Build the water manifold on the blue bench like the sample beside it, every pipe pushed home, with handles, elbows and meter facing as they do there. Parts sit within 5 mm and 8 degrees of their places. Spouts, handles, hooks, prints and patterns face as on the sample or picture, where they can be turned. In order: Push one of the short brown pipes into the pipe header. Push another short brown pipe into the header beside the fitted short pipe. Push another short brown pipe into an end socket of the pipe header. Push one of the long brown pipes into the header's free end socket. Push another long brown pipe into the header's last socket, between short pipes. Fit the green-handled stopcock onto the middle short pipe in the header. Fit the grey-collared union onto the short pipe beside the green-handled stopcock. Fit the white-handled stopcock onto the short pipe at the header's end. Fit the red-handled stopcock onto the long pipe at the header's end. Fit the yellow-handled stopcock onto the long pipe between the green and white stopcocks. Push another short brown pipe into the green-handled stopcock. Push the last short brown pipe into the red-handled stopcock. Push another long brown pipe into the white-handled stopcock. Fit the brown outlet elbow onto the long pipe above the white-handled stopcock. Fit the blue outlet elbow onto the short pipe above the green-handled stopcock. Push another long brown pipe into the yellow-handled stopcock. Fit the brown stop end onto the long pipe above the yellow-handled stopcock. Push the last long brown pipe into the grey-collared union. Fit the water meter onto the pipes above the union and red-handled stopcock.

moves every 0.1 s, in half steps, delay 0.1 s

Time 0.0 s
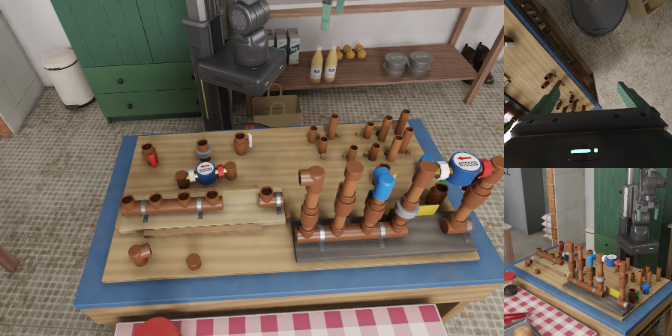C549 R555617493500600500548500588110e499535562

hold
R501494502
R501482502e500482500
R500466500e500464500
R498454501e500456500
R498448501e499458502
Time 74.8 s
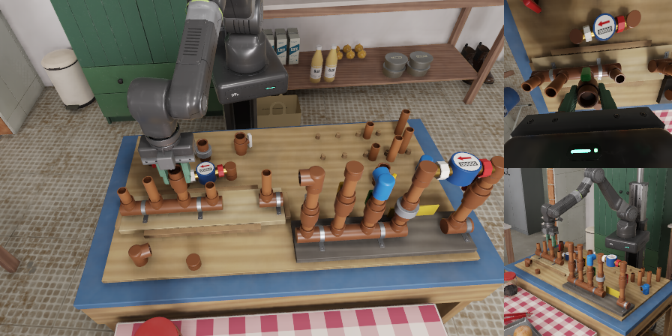C549 R452655376500600500600500504039e479548451

R502530501
R502534501
R501536504
R501542504
R501546502
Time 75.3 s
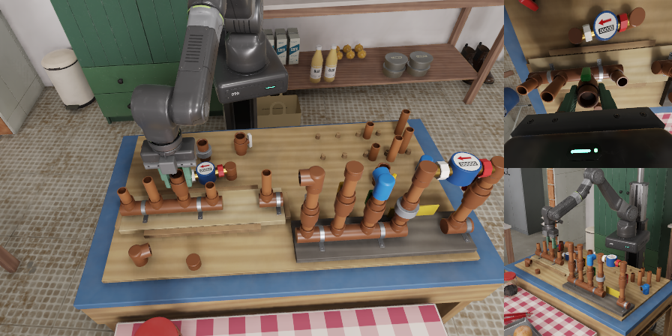C549 R452658376500600500600500504039e479550449

hold
hold
R502544501
R502542501
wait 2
R501522502502500499510
R501506502502500499514
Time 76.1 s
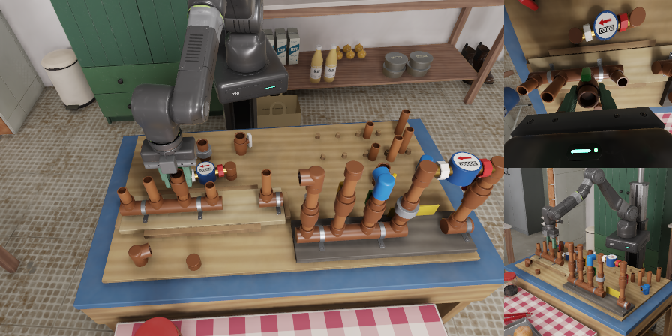C549 R452658376500600500600500504039e479550449

R501504504
hold
hold
R502496501
R501482502
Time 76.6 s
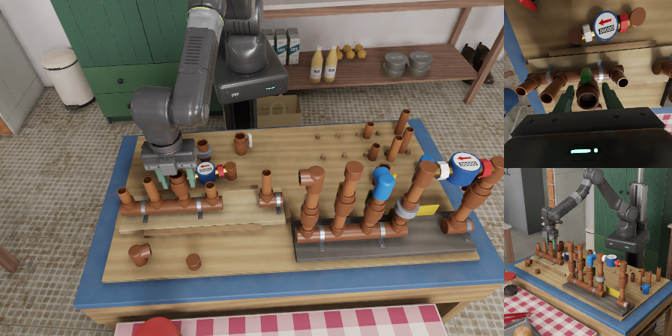C549 R452659376500600501600500504053e479550449

R501468502
R501450502
R504440505
R504448515
R506464527498500501519
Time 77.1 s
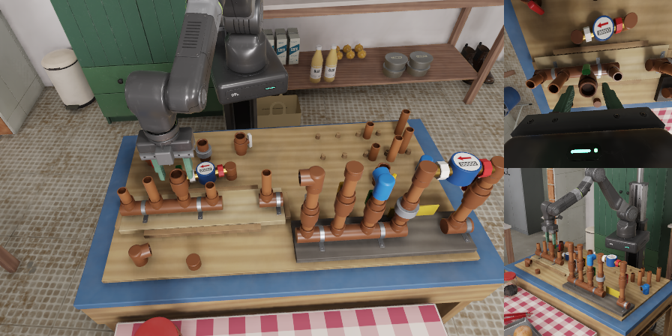C549 R452651376500600500600500504053e480546453

R507488554
R512508580500500500500
R514526602
R515536612
R516542616
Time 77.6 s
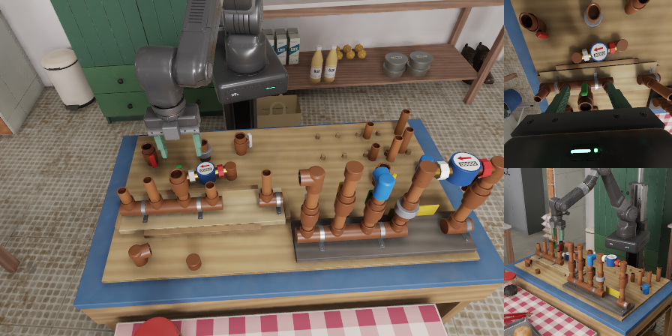C549 R455648393500600500600500504072e481536465

R517544612
R515546598
R512546580
R508544558
R505540538
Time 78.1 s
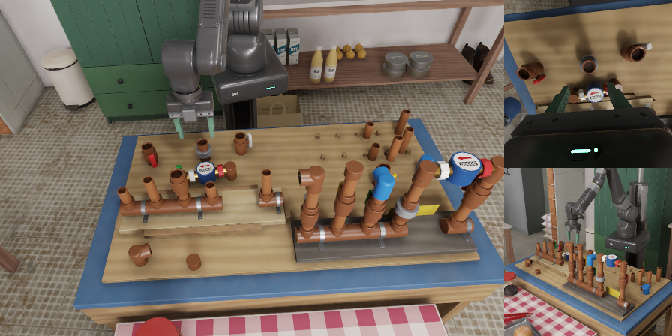C549 R458661420500600500600500504072e483530474

R504532520
R502522508
R501510502
hold
hold
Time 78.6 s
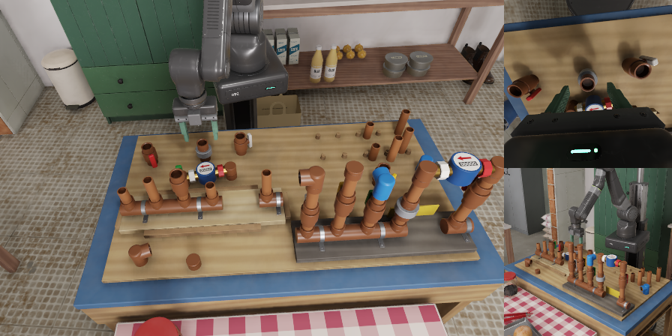C549 R459668425500600500600500504072e482532471

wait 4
R500500500
hold
hold
hold
R501516504
R501534504
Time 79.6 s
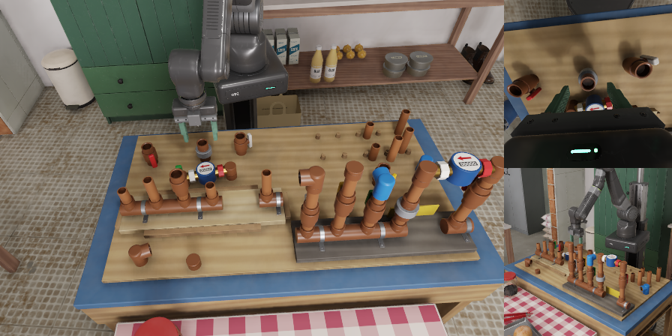C549 R459668425500600500600500504072e482532471

R501554502
R501562502
R501548502
R501524502
R501508504
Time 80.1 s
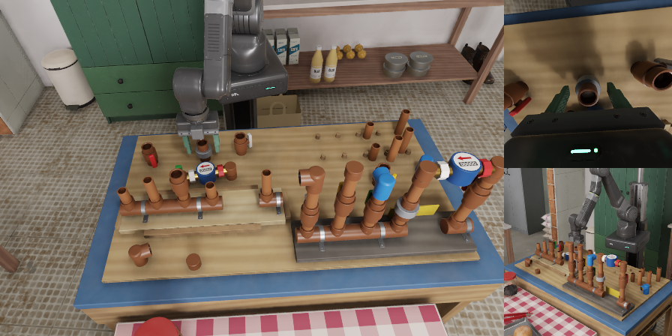C549 R459681425500600500600500504072e481540460

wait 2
R502498501500500500460
R502498501500500500460
R501500502500500500460
hold
R501498502500500500460
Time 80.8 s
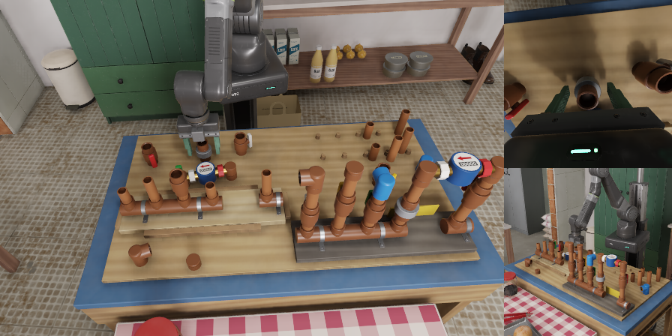C549 R459683425500600500600500504070e481540459

R501498502500500500460
R501498502500500500490
R501498502500500500490
R501498502498500501490
hold
R501498502500500500500
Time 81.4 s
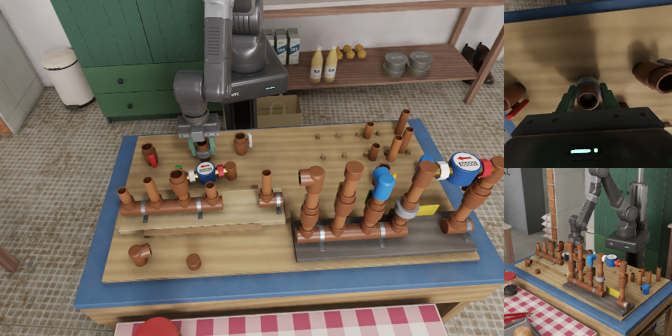C549 R459683425500600500600500504045e480540459

hold
hold
hold
R503484503
R502466501
R501450498500496500500
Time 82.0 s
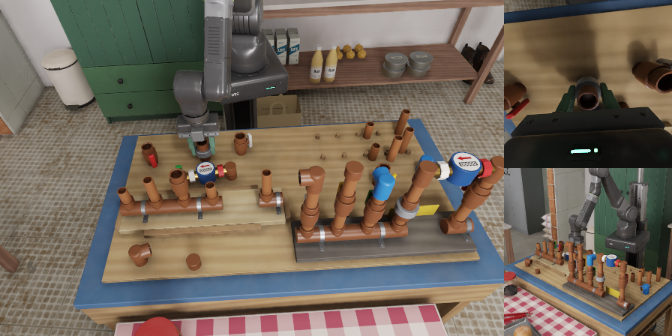C549 R459681425500600500600500504045e481540460

R504440491500492500500
R507436475500484500500
R511436457500472500500
R516442439500460500500
R518448424500452500500
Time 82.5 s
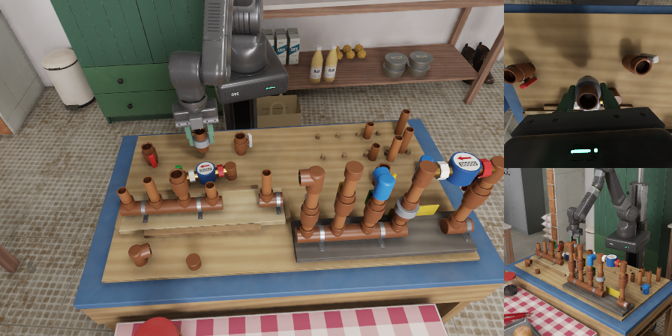C549 R460666419500600500598500517045e483533470

R521452413500446500500
R523456406500440500500
R523460404498440501500
R521464407498442501500
R520470417500448500500
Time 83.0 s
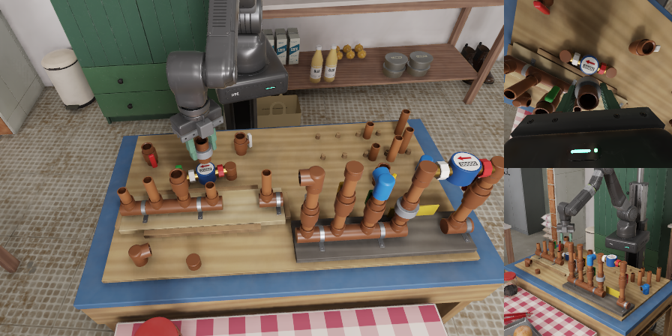C549 R466653395500600501577500564045e486536464

R516480433500456500500
R513496451498466501500
R509508466498478499500
R506516484499488498500
R501518498500496500500
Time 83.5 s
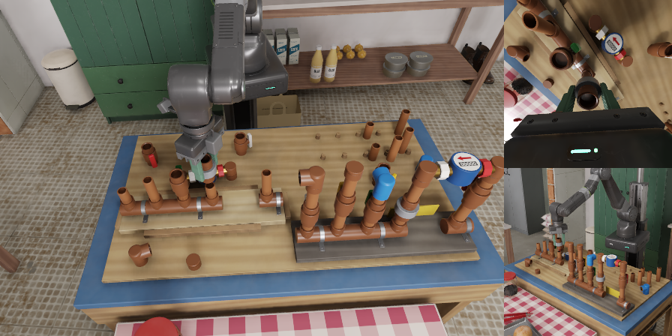C549 R470650378500600500547500588045e488544455

hold
R501502504
hold
R501498502
hold
hold
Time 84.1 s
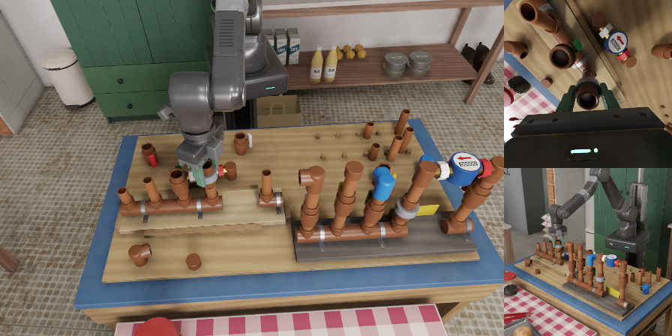C549 R470653377500600500546500589045e488545453

R501502502
R501506502
R501510502
R501514504
R501516504
R501518502
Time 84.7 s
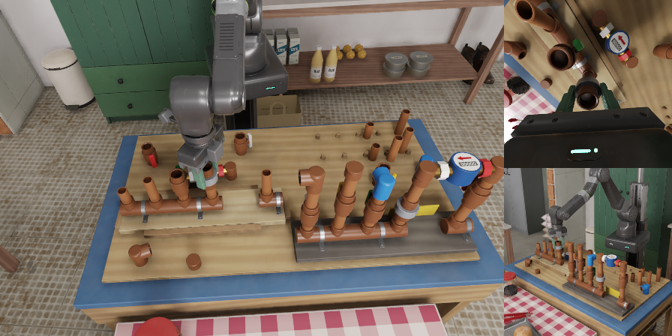C549 R470655377500600500546500589045e488546452

R501528502
R501536502
R501542502
R501550502
R501544502
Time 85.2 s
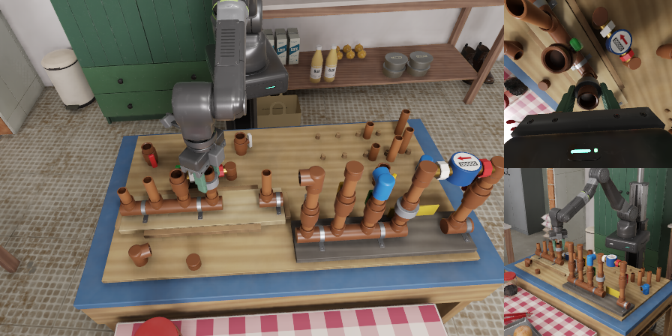C549 R470659377500600500546500589045e488548450

R501544502
hold
hold
R501542502
R501540502
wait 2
R501522502500500500510
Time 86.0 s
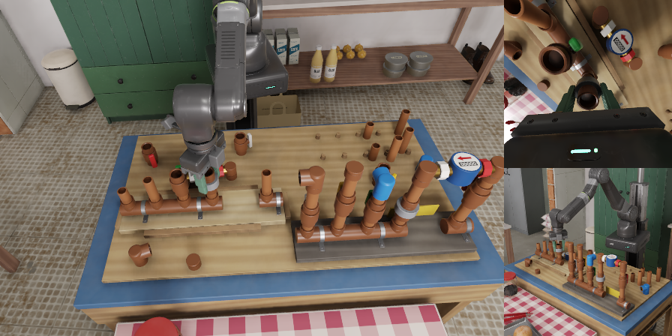C549 R470659377500600500546500589045e488548450

R501508502500500500514
R501504502
hold
hold
R499494504
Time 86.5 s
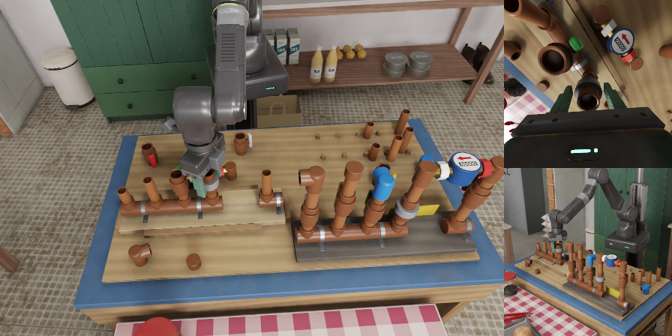C549 R470660377500600500546500589059e488548450

R499484502
R501468502
R502446501
R503432503500502500500
R503438512500510500500
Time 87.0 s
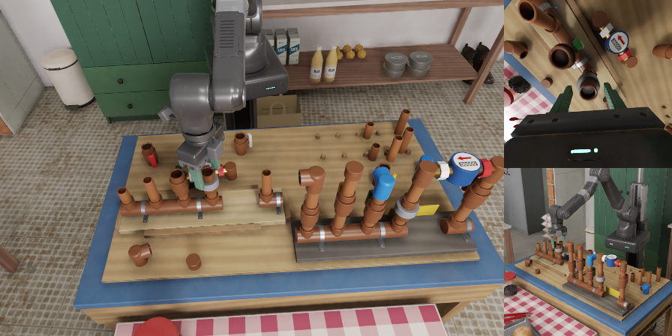C549 R470652377500600500546500589059e488545453

R506452521500522500500
R510472537500540500500
R514490550500554500505
R518502557500564500500
R519510559500568500500
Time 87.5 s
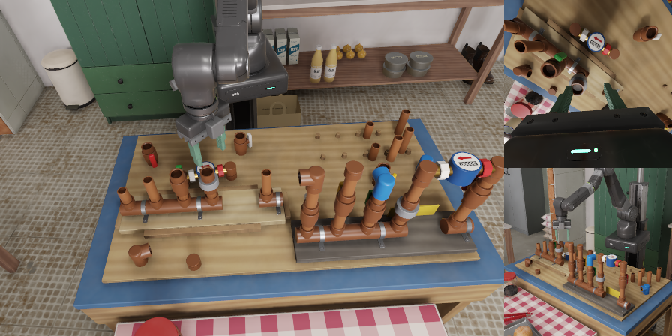C549 R472643384500600500569500572059e489537463

R519516561500570500500
R517518562500570500500
R517520562500570500500
R517522562499570498500
R519522561499568498500
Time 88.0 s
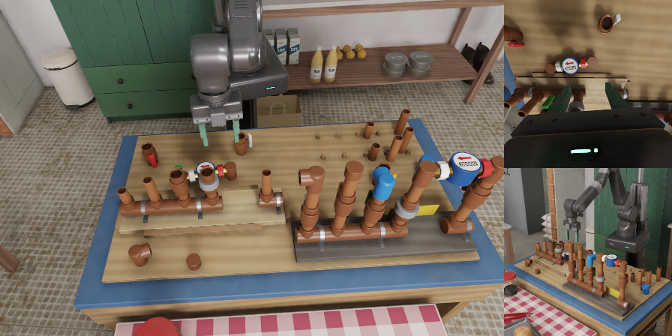C549 R477648402500600500600501508064e492531472

R519522559502568499500
R517524562502570499500
R517524562500570500500
R519526561500570500500
R518530557500568500500
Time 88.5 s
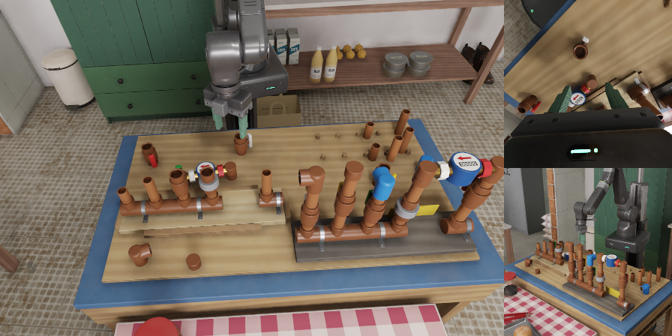C549 R482655418500600500583500445064e494528479

R515532552500560500500
R513532546500552500500
R510534537499542498500
R508536527499530498500
R504530515500516500500
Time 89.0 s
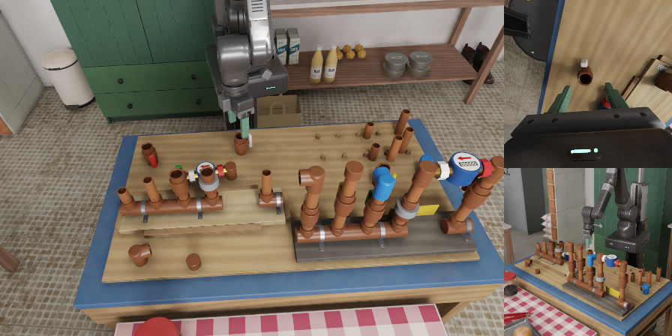C549 R486664430500600500547500412064e496527480

R502522508500506500500
R501510502
hold
hold
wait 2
R501514502500496500500
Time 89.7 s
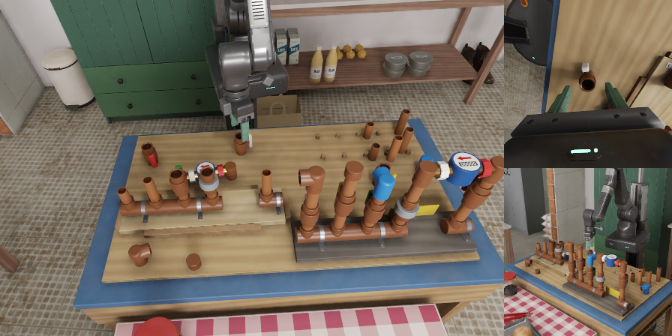C549 R486668431500600500543500410064e497529476

R499532502500490500500
R499550502
R501556502500496500500
R501544502
R501524502
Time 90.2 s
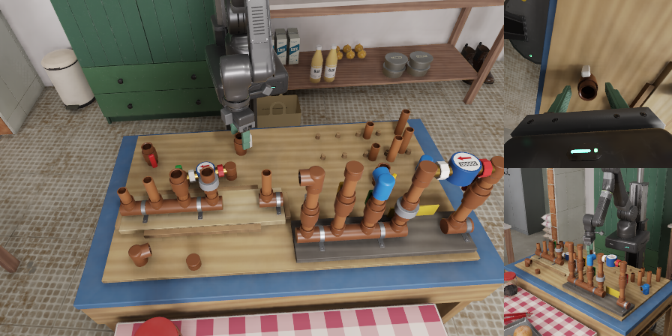C549 R486676432500600500547500412064e498535467

R501508502
R501502502
hold
R499498502500500500460
R499498502500500500460
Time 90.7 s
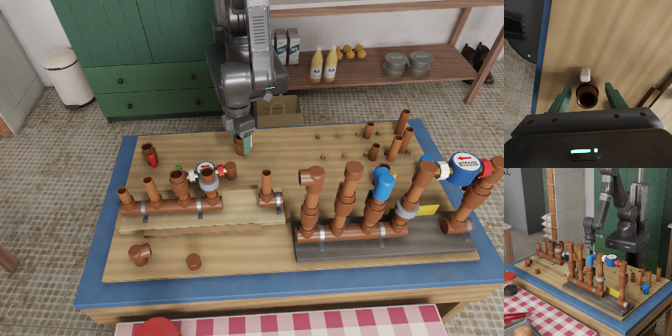C549 R486682431500600500547500412064e499537464

R501498502500500500460
R501500502500500500460
R501500502500500500490
R501500502498500501490
R501500502500500500490
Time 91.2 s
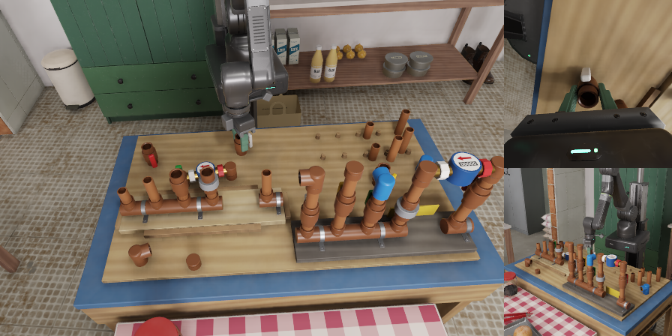C549 R486681432500600500547500412039e498537464

R501500502500500500500
hold
hold
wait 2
R500486500
R498470501
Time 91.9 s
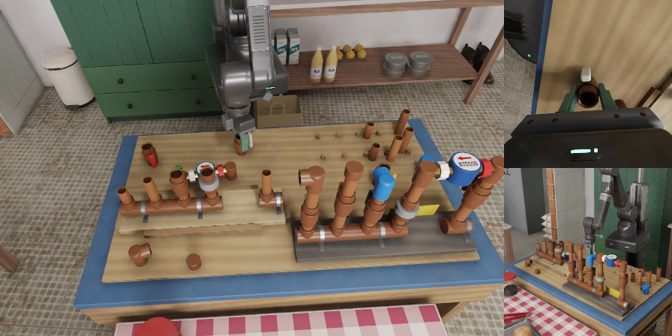C549 R486681432500600500547500412039e499537464

R487454498500496500500
R473446491500490500500
R443448477500478500500
R416454461500468500500
R398462456500462500500
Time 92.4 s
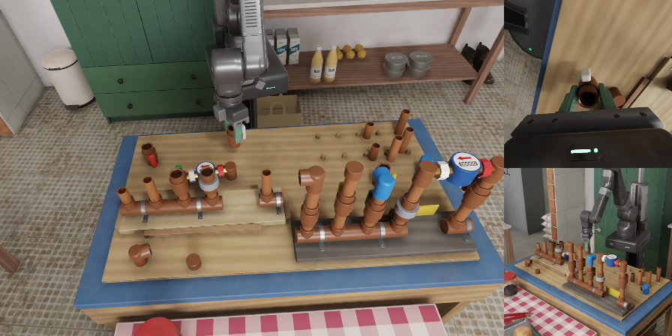C549 R480670429500600500555500417039e493531473

R393464453501460502500
R396466448501458502500
R400466441499458502500
R404466434499460502500
R410466426501460502500
